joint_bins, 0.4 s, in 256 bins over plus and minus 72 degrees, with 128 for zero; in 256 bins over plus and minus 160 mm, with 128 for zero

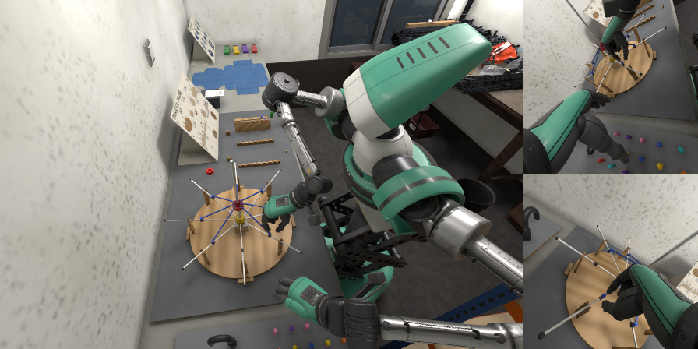R joints 126 1 -105 113 68 -87 126, 414 114 139, 10 6 -99, 98 -19 9, 5, tips 15 33 124, 16 61 125, 7 44 74, -10 41 66, -21 39 60. L joints 65 113 -52 124 130 -58 -49, 379 350 177, 0 1 -100, -57 82 1, 96, tips 15 12 123, 21 -106 124, 4 -106 125, -12 -107 122, -28 -104 102. Torso joints 173. Base. Camera 494 516 826, -8 -68 -73, -99 14 -2

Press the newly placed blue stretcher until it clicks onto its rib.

129 125 128 126 131 125 134 13 128 128 128 128 128 128 128 128 128 128 128 128 128 128 128 129 129 129 128 129 127 128 255 128 128 128 128 128 128 128 128 128 128 128 128 128 128 128 126 128 128 128
